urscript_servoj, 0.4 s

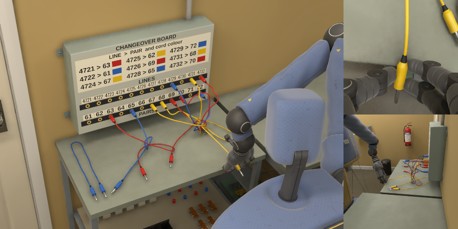R joints 119 39 -136 137 -74 -26 -92, 617 -322 12, 39 -28 -88, 2 -95 31, 9, tips 0 -16 176, 15 17 178, -15 14 178. Torso joints 596. Base. Camera -484 616 1312, 69 -40 -60, -48 -88 3
servoj([2.0736, 0.6824, -2.3719, 2.3935, -1.2835, -0.4614, -1.6126])
rq_move(240)
set_thumb([0.000, -0.016, 0.176])
set_index([0.015, 0.017, 0.178])
set_middle([-0.015, 0.014, 0.178])
set_torso([0.596])
set_base([0.000, 0.000, 0.0000])

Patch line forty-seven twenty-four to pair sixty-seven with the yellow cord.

servoj([2.1585, 0.7168, -2.2824, 2.2922, -1.2813, -0.1104, -1.5405])
rq_move(255)
set_thumb([0.000, 0.005, 0.167])
set_index([0.015, -0.001, 0.171])
set_middle([-0.015, -0.003, 0.171])
set_base([0.000, 0.000, 0.0001])
